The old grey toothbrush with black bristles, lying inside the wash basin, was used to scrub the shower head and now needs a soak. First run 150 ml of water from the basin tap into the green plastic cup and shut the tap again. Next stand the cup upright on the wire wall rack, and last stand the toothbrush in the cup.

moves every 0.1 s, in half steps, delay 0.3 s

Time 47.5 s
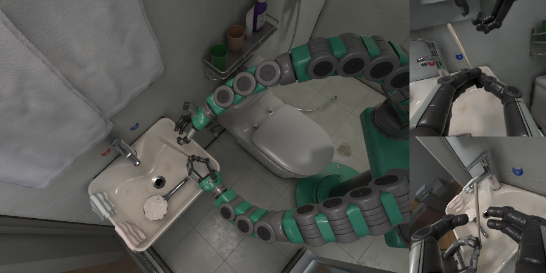C567 R456708335421550464487543589029t500477630i512523631m488522631e569648366 L468734320438500578576524561000t500508645i512499644m488488647e561695257

R470518485503498500500
R474520489
R476516488 L500500500
R481508490
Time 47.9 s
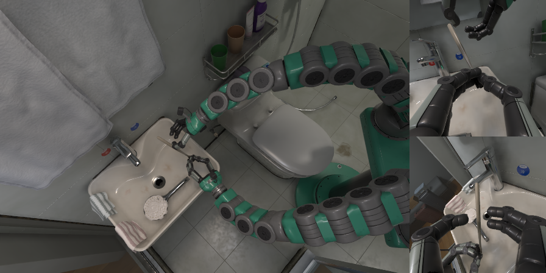C567 R451712332422552464486542590029t500477630i512523631m488522631e563653362 L468734320438500578576524561000t500508645i512499644m488488647e561695257

R487506493
R493506496
hold
hold
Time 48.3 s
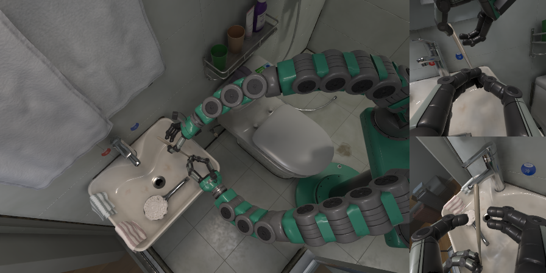C567 R446715330422552464486541590029t500477630i512523631m488522631e560657360 L468734320438500578576524561000t500508645i512499644m488488647e561695257

hold
Rt500502500i500496500m500496500
Rt500503500i500495500m500495500
Rt500503500i500495500m500495500
